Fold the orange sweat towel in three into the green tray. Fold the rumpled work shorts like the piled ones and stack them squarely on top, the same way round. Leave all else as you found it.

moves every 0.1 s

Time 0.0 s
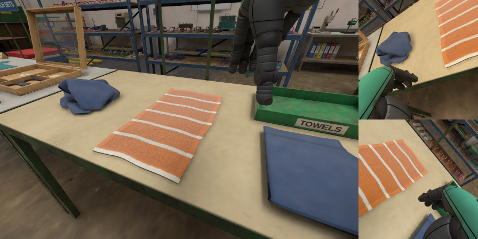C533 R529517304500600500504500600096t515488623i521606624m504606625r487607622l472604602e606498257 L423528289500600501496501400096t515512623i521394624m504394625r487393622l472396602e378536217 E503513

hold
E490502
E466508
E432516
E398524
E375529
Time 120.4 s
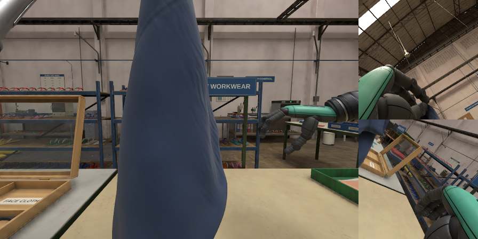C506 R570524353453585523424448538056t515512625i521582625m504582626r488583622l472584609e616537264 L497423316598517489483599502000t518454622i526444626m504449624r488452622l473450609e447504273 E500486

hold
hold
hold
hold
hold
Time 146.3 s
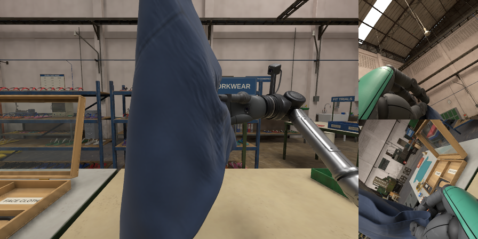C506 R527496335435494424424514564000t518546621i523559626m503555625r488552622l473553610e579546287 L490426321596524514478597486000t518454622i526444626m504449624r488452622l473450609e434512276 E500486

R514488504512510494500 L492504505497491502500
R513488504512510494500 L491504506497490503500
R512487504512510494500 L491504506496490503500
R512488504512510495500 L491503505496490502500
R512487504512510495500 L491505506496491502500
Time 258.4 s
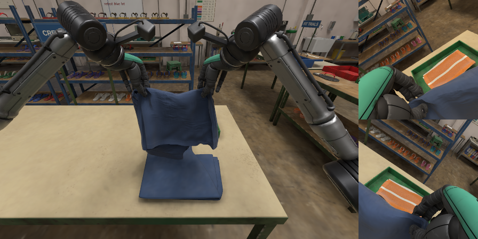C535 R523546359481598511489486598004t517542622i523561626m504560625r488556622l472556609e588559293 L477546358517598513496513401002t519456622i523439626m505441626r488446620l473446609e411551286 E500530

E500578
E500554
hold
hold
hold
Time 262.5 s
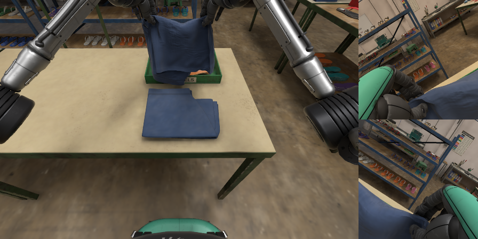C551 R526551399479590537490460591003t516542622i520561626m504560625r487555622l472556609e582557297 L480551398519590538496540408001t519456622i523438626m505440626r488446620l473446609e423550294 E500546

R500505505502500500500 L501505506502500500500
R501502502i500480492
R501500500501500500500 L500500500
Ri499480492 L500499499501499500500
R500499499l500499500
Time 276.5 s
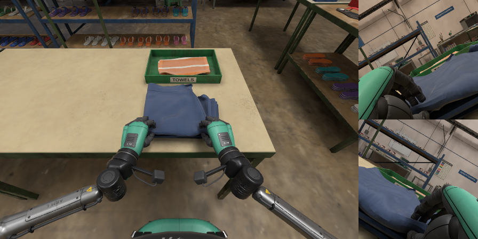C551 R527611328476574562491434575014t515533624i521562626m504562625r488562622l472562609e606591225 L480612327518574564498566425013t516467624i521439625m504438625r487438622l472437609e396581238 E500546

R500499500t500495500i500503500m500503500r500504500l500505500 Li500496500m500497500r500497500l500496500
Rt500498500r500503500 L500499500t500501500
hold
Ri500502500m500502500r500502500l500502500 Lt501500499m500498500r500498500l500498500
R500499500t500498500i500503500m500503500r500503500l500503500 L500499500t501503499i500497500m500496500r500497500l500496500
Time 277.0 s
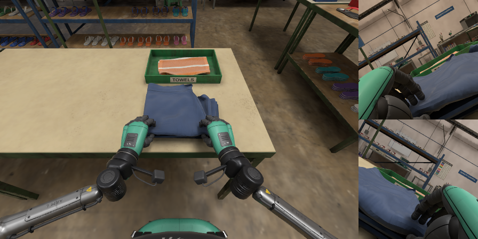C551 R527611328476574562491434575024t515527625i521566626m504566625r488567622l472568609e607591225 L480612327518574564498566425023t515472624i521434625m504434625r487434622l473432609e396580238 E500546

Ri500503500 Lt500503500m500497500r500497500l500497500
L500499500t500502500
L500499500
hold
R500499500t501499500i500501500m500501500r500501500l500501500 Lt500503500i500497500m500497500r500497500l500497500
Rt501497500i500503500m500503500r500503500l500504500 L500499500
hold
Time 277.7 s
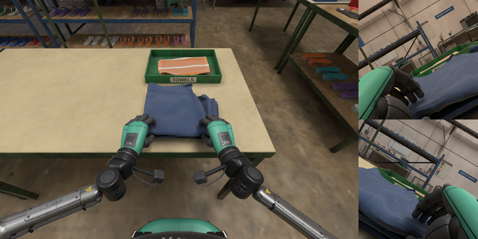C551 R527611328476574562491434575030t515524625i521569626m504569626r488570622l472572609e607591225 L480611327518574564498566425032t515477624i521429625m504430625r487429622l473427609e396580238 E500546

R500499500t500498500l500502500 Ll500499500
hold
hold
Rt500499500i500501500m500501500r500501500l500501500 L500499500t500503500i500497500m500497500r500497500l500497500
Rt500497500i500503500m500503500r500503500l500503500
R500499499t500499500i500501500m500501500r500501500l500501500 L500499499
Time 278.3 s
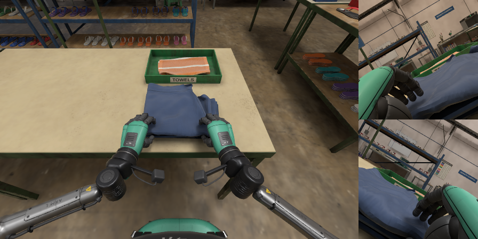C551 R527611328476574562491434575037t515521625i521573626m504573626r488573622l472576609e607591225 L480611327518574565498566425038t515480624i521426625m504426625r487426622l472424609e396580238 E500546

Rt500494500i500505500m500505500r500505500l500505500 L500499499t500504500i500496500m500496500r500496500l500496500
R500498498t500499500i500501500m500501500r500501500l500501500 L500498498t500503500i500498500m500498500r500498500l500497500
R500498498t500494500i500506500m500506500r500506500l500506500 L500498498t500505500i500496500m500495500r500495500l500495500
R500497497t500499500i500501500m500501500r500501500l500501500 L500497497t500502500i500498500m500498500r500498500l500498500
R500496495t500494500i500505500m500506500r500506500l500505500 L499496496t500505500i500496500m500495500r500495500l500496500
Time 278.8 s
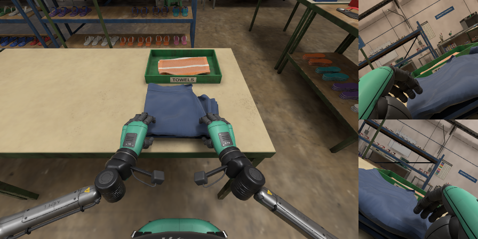C551 R527610327476574562491434575046t515517625i521577626m504577626r488578622l472580610e607590224 L480610326518574565498566425048t515484624i521422625m504422625r487421622l472419609e396580237 E500546

R501494493t500499500i500501500m500501500r500501500l500500499 L499494493t500502500i500498500m500498500r500498500l500499500
R502491491t500495500i500504500m500504500r500504500l500504500 L498492491t501504500i500496500m500497500r500497500l500497500
R504489490 L496489489r500498500e491489499
R507485492 L493485492
R511482496e515486502 L489482496t500501500
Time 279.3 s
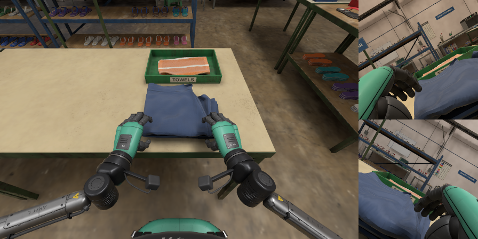C551 R529604323476574563491434575055t515512625i521581626m504582626r488582622l472585610e610587222 L478605322519574565498566425056t515489624i521418625m504418625r487417622l472415609e392576237 E500546

R516479504e519482507 L484480504
R522479511e522478511 L478479511
R528479519e524475513 L473479518
R532481524e524472514 L469482523
R530485524e520474512 L470485523
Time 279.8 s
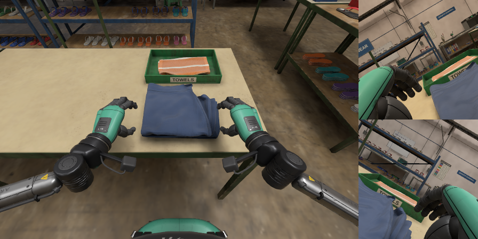C551 R541594331475574562491434575055t515511625i521582626m504582626r488582622l472585610e621576228 L466595329519574564498566425056t515489624i521417625m504418625r487417622l472415609e384561237 E500546

R525489519e514478508 L475490519
R515494511e508488504 L485495511
R507497504e503495501
L499499500
hold
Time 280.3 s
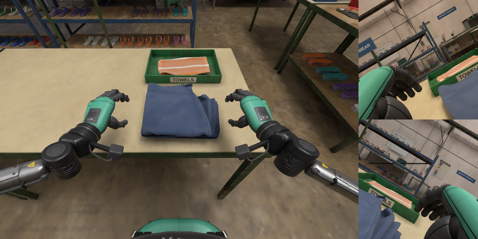C551 R547592335475574562491434575055t515511625i521582626m504582626r488582622l472585610e625570230 L460593333519574565498566425056t515489624i521417625m504418625r487417622l472415609e381554237 E500546

hold
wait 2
R499501500 L500501500
L501502500
R500501500
L500500500
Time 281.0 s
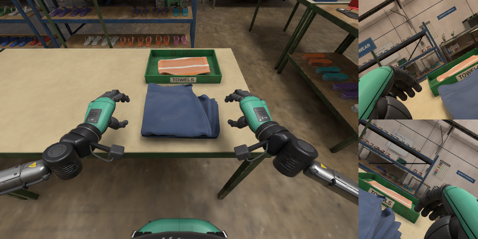C551 R546592335476574562491434575055t515511625i521582626m504582626r488582622l472585610e625570230 L460593333519574565498566425056t515489624i521417625m504418625r487417622l472415609e382555237 E500546

hold
hold
R500499501
R500499502499499500500
R500499503498498499500
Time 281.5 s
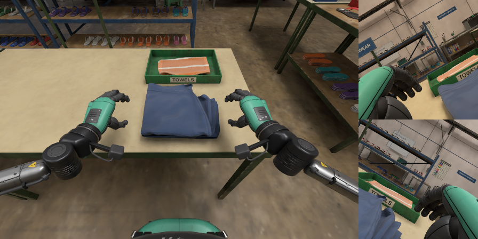C551 R547592335475575562490435575055t515511625i521582626m504582626r488582622l472585610e625570230 L460593333519574565498566425056t515489624i521417625m504418625r487417622l472415609e382554237 E500546

R500499504498497498500i500501500m500501500r500501500l500501500
R500498505497496498500
R500498506497495498500t500499500
R500497508496493498500
R500498509495492497500i500501500m500501500r500501500
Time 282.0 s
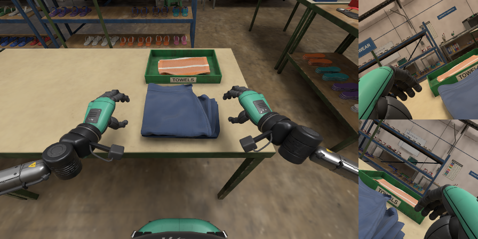C551 R546592338473579555481440577057t515511625i521582626m504583626r487583622l472586610e628564236 L460593333518574565498566425056t515489624i521417625m504418625r487417622l472415609e382554237 E500546

R500496510495492496500
R500497511494492496500t500499500l501501500
R499497512494490496500
R500497513493490496500i500501500m500501500r500501500
R500497513493489496500
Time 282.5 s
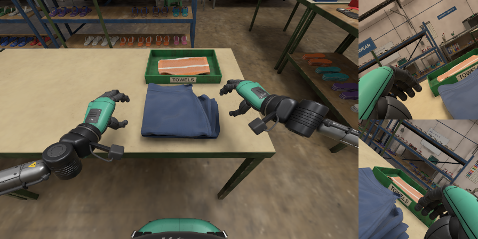C551 R546591343471586542464450579059t515510625i521584626m504584626r487584622l473587610e630556245 L460593333518574565498566425056t515489624i521417625m504418625r487417622l472415609e382555237 E500546

R499497513492489495500t500499500i500501500
R498497513493489495500
R497497512493489495500i500501500m500501500r500501500l500501500
R498498512492489496500
R497498511492488496500t500499500i500501500m500501500r500501500
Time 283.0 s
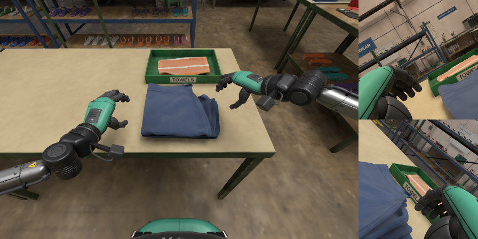C551 R545590349473593524445464576061t515509625i521585626m504585626r487585622l473588610e628553255 L460593333518574565498566425056t515489624i521417625m504418625r487417622l472415609e382555237 E500546

R497499511493488495500
R497499511495488494500t500498500i500501500m500501500r500501500l500501500
R497499510496489493500t500499500
R496500510497489492500t500499500i500501500m500501500r500502500
R495500509497489492500
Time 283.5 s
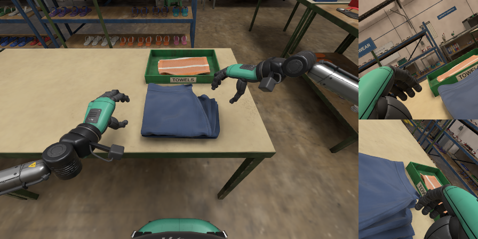C551 R543590354480597512428478565063t515508625i521586626m504586626r487587622l473589609e622555266 L460593333518574565498566425056t515489624i521417625m504418625r487417622l472415609e382555237 E500546

R495500510497488492500t500499500i500501500m500501500l500501500
R495500510497488492500m500501500
R495501509497488492500t500498500i500502500m500502500r500501500
R494501508497489492500m500501500
R494502508497489492500m500501500l500502499
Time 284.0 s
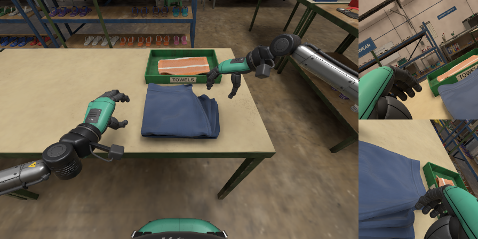C551 R541591358493600504414492550067t515506625i521588626m504587626r487588622l473589609e614556277 L460593333518574565498566425056t515489624i521417625m504418625r487417622l472415609e382555237 E500546

R494502509497489492500
R494502508497489492500m500501500r500501500
R494502507498490493500l499503499
R495502507498491494500t500499500i500501500m500501500l499504499
R496502506498491494500
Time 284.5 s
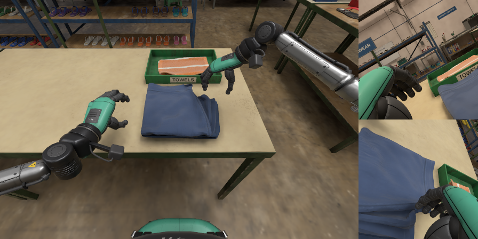C551 R539592362505600499406505533068t515506625i521588626m504588625r487589622l473589609e605555286 L460593333518574565498566425056t515489624i521417625m504418625r487417622l472415609e382555237 E500546

R496502505498492494500
R495502504499493495500
R496501504499494496500t500499500m500501500r500501500
R497502502499495497500
R498501502499497497500
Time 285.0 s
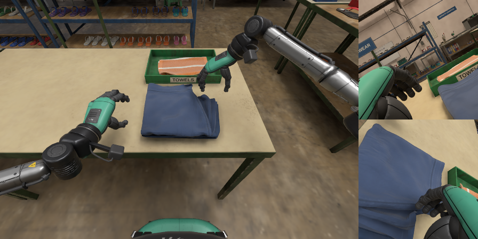C551 R537593363512599497403513522069t515505625i521589626m504589625r487590622l472591609e598553291 L460593333518574565498566425056t515489624i521417625m504418625r487417622l472415609e382555237 E500546

R498501501499498498500
R499500502500498499500
hold
R500500500
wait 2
R498501500
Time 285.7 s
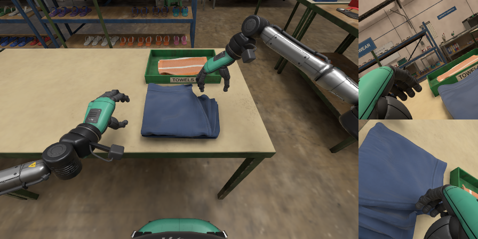C551 R537594364514599497403514520069t515505625i521589626m504589625r487590622l472591609e596553292 L460593333518574565498566425056t515489624i521417625m504418625r487417622l472415609e382554237 E500546

R496503500
R494506500
R494508500
R495509500e497501502
R496510500e498500501
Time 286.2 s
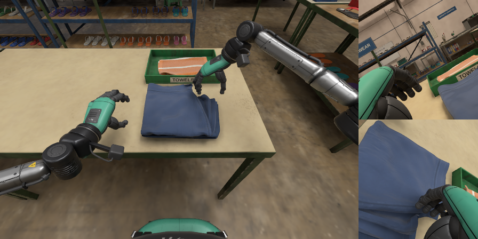C551 R534597364514599497403514520069t515505625i521589626m504589625r487590622l472591609e595554293 L460593333518574565498566425056t515489624i521417625m504418625r487417622l472415609e382554237 E500546

R497510499
R498511499500500500500
R500512499
R501512500
R503510500
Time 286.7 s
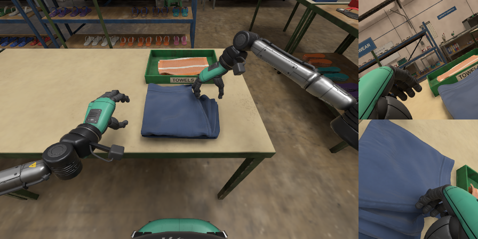C551 R534603364514599497403514520069t515505625i521589626m504589625r487590622l472591609e594556293 L460593333518574565498566425056t515489624i521417625m504418625r487417622l472415609e382555237 E500546

R506507500
R510505500
R512503500
R513503500
R513503500
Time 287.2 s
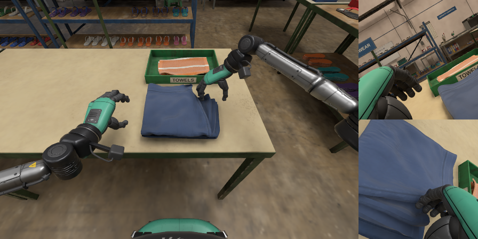C551 R539606364514599497403514520070t515505625i521589626m504589625r487590622l472591609e596557291 L460593333519574565498566425056t515489624i521417625m504418625r487417622l472415609e382555237 E500546

R512503500
R512502500
R511500500
R510499499
R509496499
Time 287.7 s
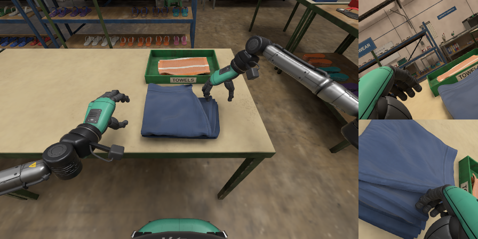C551 R544606364514599497403514520070t515505625i521589626m504590625r487590622l472591609e599557290 L460593333519574565498566425056t515489624i521417625m504418625r487417622l472415609e382555237 E500546

R508494499
R506492500
R504494500
R502496500
hold
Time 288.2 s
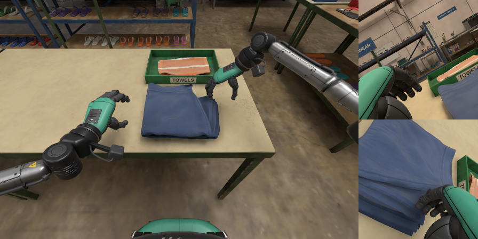C551 R547604364514599497403514520070t515505625i521589626m504590625r487590622l472591609e600556289 L460593333518574565498566425056t515489624i521417625m504418625r487417622l472415609e382555237 E500546

hold
hold
R503496499500501501500i500501500l500501500
R506491498500503502500t500498500i500502500m500502500r500502500l500502499
R511485497501506503500
R514481496501508505500t500497500i500503500m500502500r500503500l500503499
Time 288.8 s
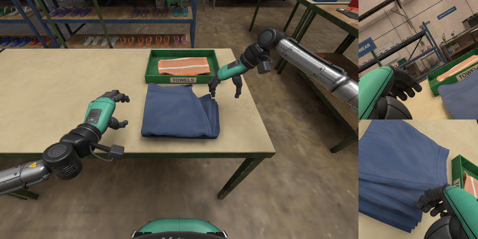C551 R550599363511599497404511526073t515503625i521590626m504591625r487591622l473590609e603555287 L460593333519574565498566425056t515489624i521417625m504418625r487417622l472415609e382555237 E500546

R516480494502509506500
R515481492502509507500t500498500m500502500l499504498
R513484491503509507500
R512486490503509507500t500498500i499502500m500502500r500502500l500502499e522495479
R510488490503509506500
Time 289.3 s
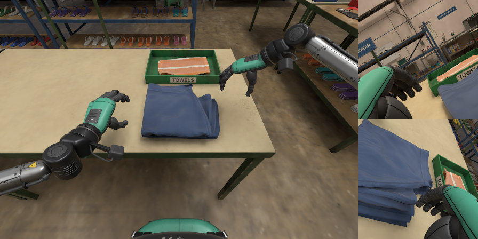C551 R556591359499600501409498541079t515500625i521593626m504593625r487594622l473592608e614554278 L460593333519574565498566425056t515489624i521417625m504418625r487417622l472415609e382555237 E500546

R508491489502508506500m500501500
R505494491501506505500
R503497494501504503500l499503499
hold
R500500499l499503499
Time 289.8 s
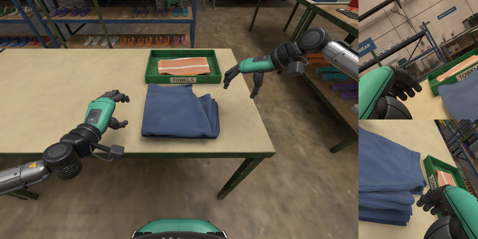C551 R558589356493600504413492548080t515499625i521594626m504594625r487595622l472595607e620553271 L460593333518574565498566425056t515489624i521417625m504418625r487417622l472415609e382555237 E500546

hold
hold
R501498499500502501500m500501500 L499498500499501500500t500501500m500499500r500499500l500499500
R503497497501503501500t500499500i500501500m500502500r500502500l500501499 L496496501498501500500t500502500i500498500m500497500r500497500l500497500
R505495495501505501500 L493493501497500501500t500503500i500497500
R507493493501507502500t501497500i500503500m500503500r500503500l500503499 L490491502496500501500t500502500
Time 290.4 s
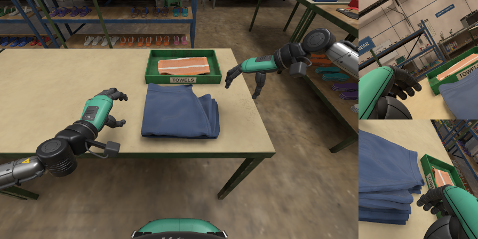C551 R559588355492600505415491552082t514498625i521595626m504596625r487596622l473594607e621552269 L458592333518576562497564423060t515491624i521415625m504416625r487415622l472412609e381552237 E500546

R509489490501510503500m500502500 L487488502494500501500t500504500i500496500m500496500r500496500l501499500
R511487488502512503500t500496500i500503500m500503500r500503499l499505498 L484485503492501502500t500502500i500498500m500498500r500498500l500498500
R512486487502513503500 L482482503491501502500t500507500i500494500m500493500r500493500l500494498
R513486486502514503500t500497500i500503500m500504500r500504500l500504498 L480482504491501502500t500502500i500499500m500498500r500499500l500498499
R514485485502515503500 L479482504490500502500t500506500i500494500m500494500r500494500l500495498
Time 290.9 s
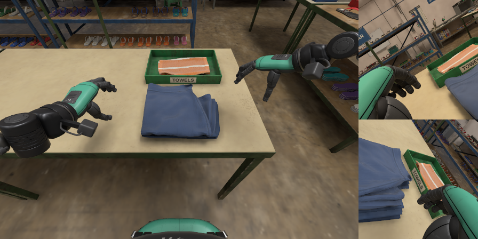C551 R565581349489599510429485569092t515493625i521601626m504600626r487601622l472600605e629546258 L449584335517585551495552415071t515496624i521410625m504410625r487410622l473410609e378536235 E500546

R514485485502515504500t500497499i500503499m500504499r500503500l500503498 L479481505490500503500t500502500i500498500m500498500r500499500l500497499
R514485485502515504500m500502500l500502499 L479481504490501502500t500507500i500493500m500493500r500493500l500493497
R513485486502514504500t500497499i500503499m500503500r501503500l500503499 L479481504491501502500t500502500i500498500m500498500r500498500l500497499
R512485487502513503500 L480482504491500502500t500506500i500494500m500494500r500494500l500494497
R511487487501512503500m500501500r500501500 L482484504491500502500t500502500i500498500m500498500r500498500l499496498
